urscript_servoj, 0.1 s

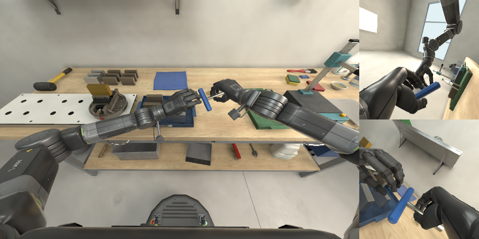R joints 64 62 -64 123 -149 37 -132, 519 -155 120, 52 26 -81, 69 43 58, 8, tips 15 36 123, 20 59 125, 4 60 124, -12 59 122, -28 59 109. L joints 62 38 -81 104 43 21 -6, 472 -63 117, 55 -78 -30, 25 50 -83, 34, tips 15 -22 125, 21 -71 125, 4 -72 125, -12 -72 122, -28 -74 109. Torso joints 308. Camera 86 0 464, 65 1 -76, 1 -100 0
servoj([1.1118, 1.0822, -1.1217, 2.1465, -2.5985, 0.6529, -2.3026]) # right
rq_move(233) # right
set_thumb([0.015, 0.036, 0.123]) # right
set_index([0.020, 0.059, 0.125]) # right
set_middle([0.004, 0.060, 0.124]) # right
set_ring([-0.012, 0.059, 0.122]) # right
set_little([-0.028, 0.059, 0.109]) # right
servoj([1.0871, 0.6695, -1.4155, 1.8110, 0.7520, 0.3595, -0.1059]) # left
rq_move(164) # left
set_thumb([0.015, -0.022, 0.125]) # left
set_index([0.021, -0.071, 0.125]) # left
set_middle([0.004, -0.072, 0.125]) # left
set_ring([-0.012, -0.072, 0.122]) # left
set_little([-0.028, -0.074, 0.109]) # left
set_torso([0.308])

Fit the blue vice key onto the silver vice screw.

servoj([1.1126, 1.0813, -1.1210, 2.1476, -2.5982, 0.6550, -2.3010]) # right
rq_move(255) # right
set_thumb([0.016, 0.059, 0.114]) # right
set_index([0.020, 0.044, 0.119]) # right
set_middle([0.005, 0.057, 0.123]) # right
set_ring([-0.012, 0.056, 0.121]) # right
servoj([1.0882, 0.6697, -1.4169, 1.8098, 0.7514, 0.3608, -0.1046]) # left
set_thumb([0.015, -0.022, 0.124]) # left
set_index([0.021, -0.071, 0.126]) # left
